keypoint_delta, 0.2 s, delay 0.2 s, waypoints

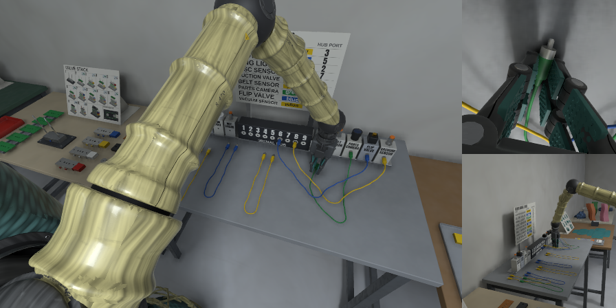R 307 702 612, -1 100 0, 84 1 -55, 14. Base. Camera 722, -5 70 71, 100 7 0

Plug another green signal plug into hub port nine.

R490480510511500493488500508 B500500500
